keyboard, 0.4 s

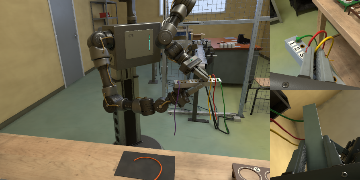R 290 314 842, 83 -54 -11, -3 -25 97, 30. L 321 282 833, 64 54 -55, -72 16 -67, 7. Camera 494, -2 36 93, 100 5 0

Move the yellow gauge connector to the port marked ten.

R> x30 L> r12 s3 l1 x7
